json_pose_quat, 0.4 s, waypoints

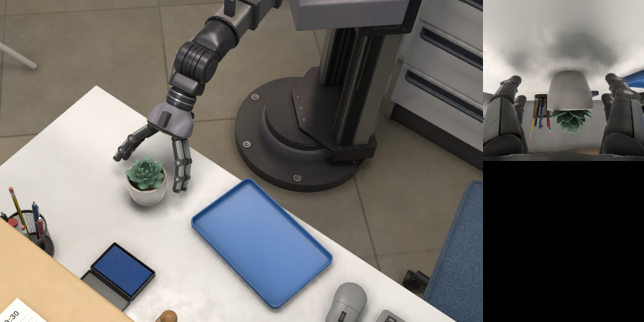R 539 623 38, 45 57 -69, -79 62 0, 126, tips 18 -74 147, 18 74 147, -18 74 147, -18 -74 147. Camera 538 1494 1315, -12 -56 -82, -99 14 5
{"arm": {"position": [0.539, 0.623, 0.038], "rotation": [0.353, -0.402, 0.827, 0.171], "gripper": 0.126, "thumb": [0.018, -0.074, 0.147], "index": [0.018, 0.074, 0.147], "middle": [-0.018, 0.074, 0.147], "ring": [-0.018, -0.074, 0.147]}}

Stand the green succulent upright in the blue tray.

{"arm": {"position": [0.548, 0.646, 0.037], "rotation": [0.353, -0.406, 0.825, 0.173], "gripper": 0.108, "thumb": [0.018, -0.062, 0.147], "index": [0.018, 0.061, 0.147], "middle": [-0.018, 0.061, 0.147], "ring": [-0.018, -0.061, 0.147]}}
